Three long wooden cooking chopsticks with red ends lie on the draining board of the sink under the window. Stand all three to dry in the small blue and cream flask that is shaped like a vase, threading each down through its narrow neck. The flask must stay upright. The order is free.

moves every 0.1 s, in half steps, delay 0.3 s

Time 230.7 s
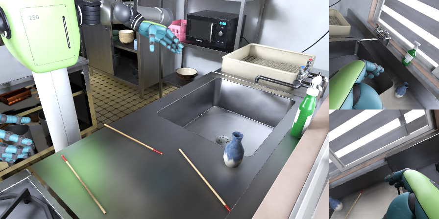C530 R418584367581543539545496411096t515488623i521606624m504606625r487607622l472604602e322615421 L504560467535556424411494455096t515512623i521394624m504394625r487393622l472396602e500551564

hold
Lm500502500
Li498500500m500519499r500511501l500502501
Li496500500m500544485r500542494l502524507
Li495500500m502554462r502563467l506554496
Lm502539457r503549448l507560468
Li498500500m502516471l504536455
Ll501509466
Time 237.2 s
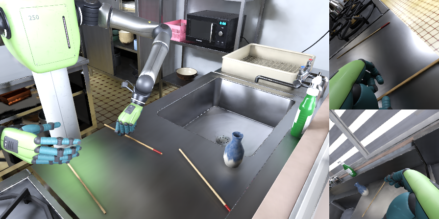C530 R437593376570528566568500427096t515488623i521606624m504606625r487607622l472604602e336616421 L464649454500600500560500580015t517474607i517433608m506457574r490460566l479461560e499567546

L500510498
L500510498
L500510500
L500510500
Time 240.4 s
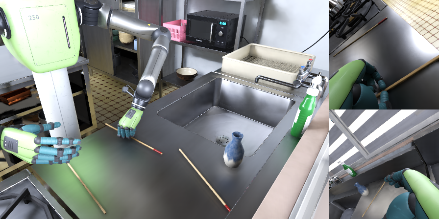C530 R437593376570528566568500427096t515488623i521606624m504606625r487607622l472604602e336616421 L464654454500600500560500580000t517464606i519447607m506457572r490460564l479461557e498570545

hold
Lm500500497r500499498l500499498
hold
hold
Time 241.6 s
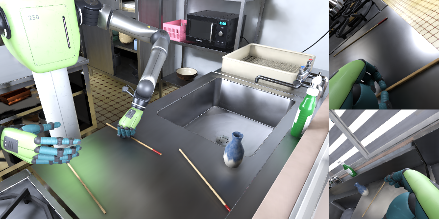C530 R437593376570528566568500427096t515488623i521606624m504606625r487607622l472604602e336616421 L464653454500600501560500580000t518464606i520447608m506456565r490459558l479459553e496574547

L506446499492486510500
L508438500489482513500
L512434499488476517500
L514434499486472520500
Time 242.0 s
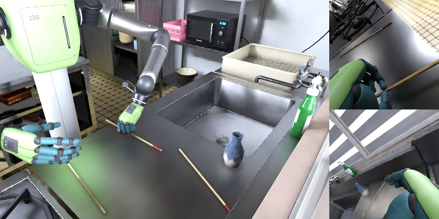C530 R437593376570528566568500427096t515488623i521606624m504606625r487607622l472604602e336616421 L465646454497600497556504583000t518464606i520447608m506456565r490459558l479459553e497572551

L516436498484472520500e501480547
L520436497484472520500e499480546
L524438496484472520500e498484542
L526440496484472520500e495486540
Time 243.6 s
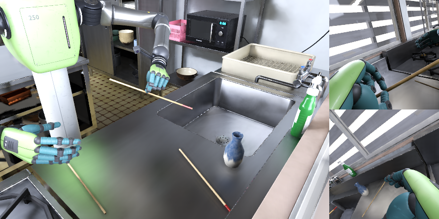C530 R437593376570528566568500427096t515488623i521606624m504606625r487607622l472604602e336616421 L489596448471574439468552579000t518464606i520447608m506456565r490459558l479459553e495559578

L554464485484470520500e471582499
L556466486482470521500e471584489
L558466486482472521500e469584481
L558468484482472521500e468584469
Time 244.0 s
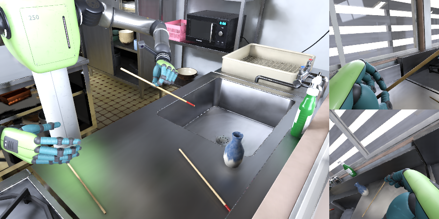C530 R437593376570528566568500427096t515488623i521606624m504606625r487607622l472604602e336616421 L499589445474564427448554566000t518465606i519448608m506456565r490458557l479459553e491573579

L557470482484470520500e467580458
L557470482484470520500
L557472482484470518500
L559476480484470518500
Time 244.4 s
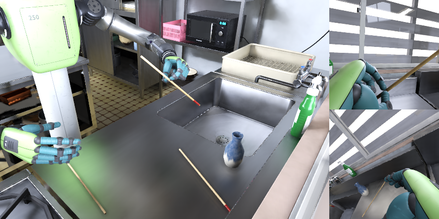C530 R437593376570528566568500427096t515488623i521606624m504606625r487607622l472604602e336616421 L510582442481552417430552549000t518465606i519448608m506456565r490458557l479459552e486585576

L558478478484472518500
L556478476484472520500
L557478474484472520500
L557480474484472518500
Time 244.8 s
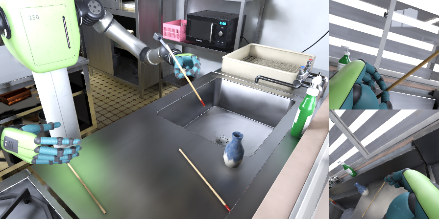C530 R437593376570528566568500427096t515488623i521606624m504606625r487607622l472604602e336616421 L525576438495538408413544523000t518465606i519448608m506456565r490458557l479459552e477603560

L557480472484470518500
L555482470484470518500
L556484468484472518500e472500402
L556488468484472520500e488484416
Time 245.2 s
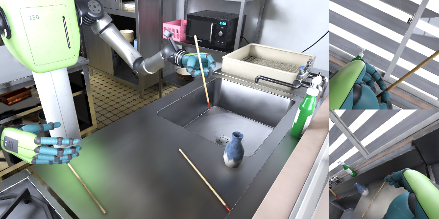C530 R437593376570529565568500427096t515488623i521606624m504606625r487607622l472604602e336616421 L538572433510527404405532499000t518465606i519448608m506456565r490458557l479459552e469610539

L556486468484472520500e496474423
L555488464484470518500e501468426
L555490462484470518500e504460429
L552492461486472518500e508452432
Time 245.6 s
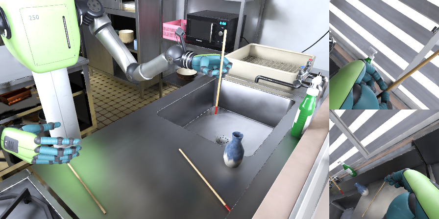C530 R437593376570529566568500427096t515488623i521606624m504606625r487607622l472604602e336616421 L550570427524519405404517479000t518465606i519448608m506456565r490458557l479459552e466609525

L550494459486474518500e516444439
L547498456489478515500e523438449
L543500455490482511500e527434459
L530500464494488508500e519446469
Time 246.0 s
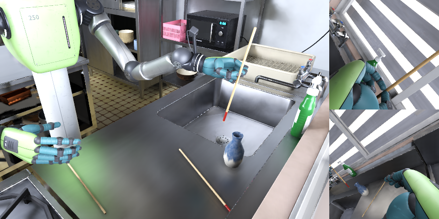C530 R437593376570528565568500427096t515488623i521606624m504606625r487607622l472604602e336616421 L562568420541513410409501458000t518465606i519448608m506456565r490458557l479459552e467601510

L519500477497492505500
L507502488
hold
hold
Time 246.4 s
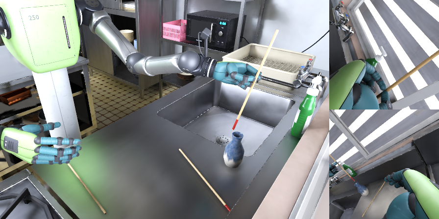C530 R437593376570528566568500427096t515488623i521606624m504606625r487607622l472604602e336616421 L571568411551510415415490448000t518465606i519448608m506456565r490458557l479459552e472586499

L500498500
hold
L500500502500500498500
L500506508502502493500
L501514512505502488500
L501526514505500486500
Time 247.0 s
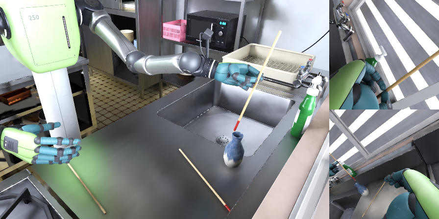C530 R437593376570528566568500427096t515488623i521606624m504606625r487607622l472604602e336616421 L571569411551510415415490448000t518465606i519448608m506456565r490458557l479459552e472586499

L499532513503500489500
hold
hold
hold
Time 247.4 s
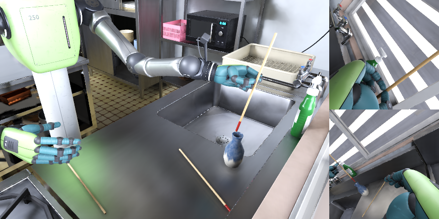C530 R437593376570528566568500427096t515488623i521606624m504606625r487607622l472604602e336616421 L571572413552509415415499448000t518465606i519448608m506456565r490458557l479459552e471590502

hold
L500510500500502498500
L499518502
L501526504500504500500
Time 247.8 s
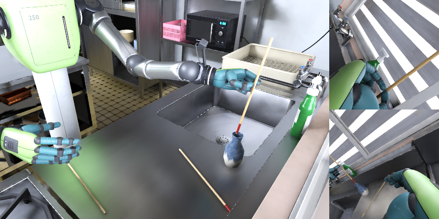C530 R437593376570528566568500427096t515488623i521606624m504606625r487607622l472604602e336616421 L571574414552509415414500448000t518465606i519448608m506456565r490458557l479459552e471591503

L501530504500504500500t499497499
L501540506500506500500
L501548506500506500500
L503560503500508500500
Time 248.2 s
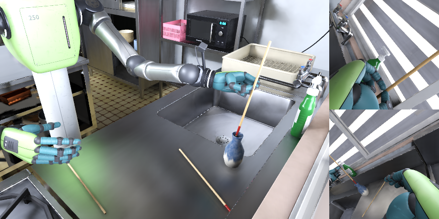C530 R437593376570528566568500427096t515488623i521606624m504606625r487607622l472604602e336616421 L571578414550508414413501450000t518465606i519448608m506456565r490458557l479459552e471593504

L502570501500510500500
L502572501498510500500e500508508
L502572500498510500500
L500560500498510500500
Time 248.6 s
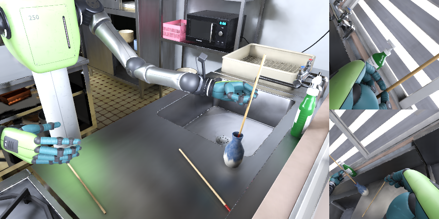C530 R437593376570528566568500427096t515488623i521606624m504606625r487607622l472604602e336616421 L571589415545508411411501455000t517465607i519448607m506456565r490458557l479459552e470596506

L500542498e487502487
L500522500500504500500e472502468
L498516499t501496498e464502461
L498514500502500501500e475502475
